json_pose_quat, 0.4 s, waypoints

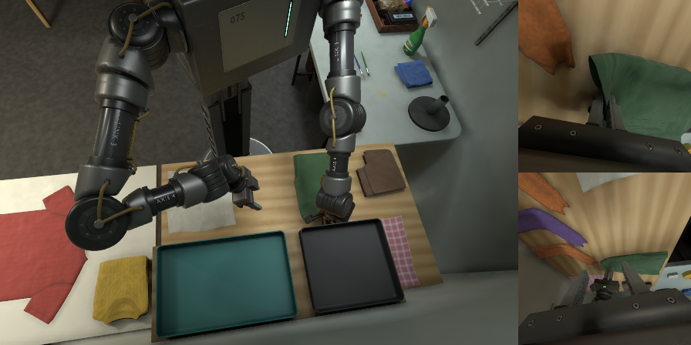R 390 -151 992, 31 38 -87, -89 44 -13, 59. L 524 62 817, -19 9 -98, -89 40 21, 8. Base. Camera 596 -316 1831, -30 24 -92, 52 85 5
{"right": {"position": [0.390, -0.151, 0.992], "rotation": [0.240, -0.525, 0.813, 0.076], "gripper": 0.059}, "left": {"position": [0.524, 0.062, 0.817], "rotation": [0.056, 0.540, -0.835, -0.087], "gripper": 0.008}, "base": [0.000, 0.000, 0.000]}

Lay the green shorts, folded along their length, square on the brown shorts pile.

{"right": {"position": [0.391, -0.151, 0.992]}, "left": {"position": [0.519, 0.066, 0.823], "rotation": [0.048, 0.541, -0.836, -0.074], "gripper": 0.006}}
